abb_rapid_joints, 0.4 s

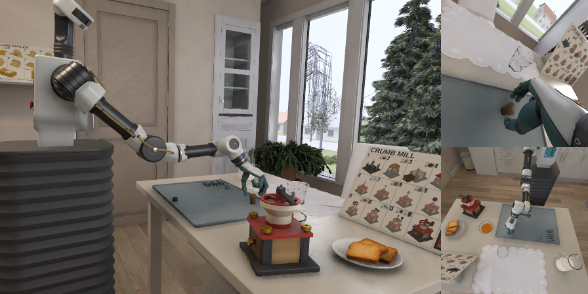R joints 46 2 51 -16 -60 30, 673 -299 804, 0 1 -100, 89 -46 0, 43, tips 15 18 125, 24 76 125, 6 76 125, -10 40 66, -22 39 60. Torso joints 327. Base. Camera -92 -1284 1143, 52 85 -12, 86 -52 3
MoveAbsJ [45.5,2.4,50.8,-15.6,-60.3,30.0], vmax, fine, tool0;
g_MoveTo 43.3;
Set_thumb [15.4,17.5,124.5];
Set_index [23.7,76.0,125.5];
Set_middle [6.4,75.7,125.0];
Set_ring [-9.9,40.1,65.8];
Set_little [-21.6,39.3,59.6];
Set_torso [327.1];
Set_base [0.0,0.0,0.0];

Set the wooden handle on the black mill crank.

MoveAbsJ [45.5,2.3,49.1,-16.0,-58.6,30.7], vmax, fine, tool0;
g_MoveTo 29.8;
Set_thumb [15.4,23.9,124.6];
Set_index [23.7,67.6,125.5];
Set_middle [6.3,67.2,125.0];
Set_little [-21.4,39.3,59.7];
Set_base [0.1,0.1,0.0];
